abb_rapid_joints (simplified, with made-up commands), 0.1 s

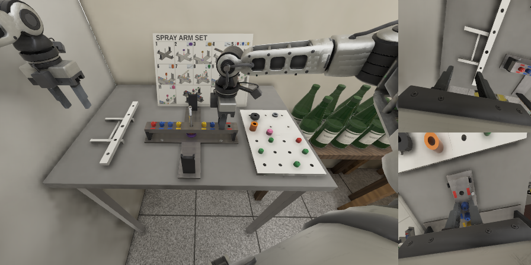R joints 98 50 -107 101 -86 79 -20, 451 -234 60, 0 0 -100, -94 35 1, 20. L joints 100 20 -101 47 103 -91 6, 599 195 148, 0 0 -100, -35 -94 0, 52. Torso joints 459. Base. Head -20 46. Camera 115 -27 418, 65 -24 -72, -34 -94 0
T_ROB_R: MoveAbsJ [98.4,49.9,-106.8,100.9,-86.3,79.0,-19.6], v10, fine, tool0;
T_ROB_R: g_MoveTo 20.2;
T_ROB_L: MoveAbsJ [100.4,19.7,-101.3,46.7,102.5,-91.4,5.7], v10, fine, tool0;
T_ROB_L: g_MoveTo 51.8;
Set_torso [458.8];
Set_base [0.0,0.0,0.0];
Set_head [-20.0,46.4];

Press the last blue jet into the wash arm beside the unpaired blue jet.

T_ROB_R: g_MoveTo 24.2;
